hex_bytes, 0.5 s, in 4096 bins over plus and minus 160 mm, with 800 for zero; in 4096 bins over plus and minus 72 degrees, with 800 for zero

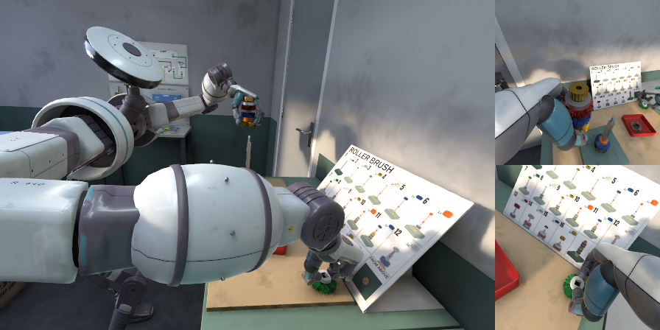R 201 410 398, -6 99 12, 96 3 28, 13, tips 24 35 132, 26 81 135, 9 54 84. L 7 137 925, 5 85 -52, -100 0 -9, 47, tips 22 -24 153, 29 -92 155, 6 -92 154. Base. Camera 1262, 2 33 94, 100 -5 0

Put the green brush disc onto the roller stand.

800800800800800800DA28067BA8007FE84D804800800800800800800800800800BA7800800800800800800800800800800800800
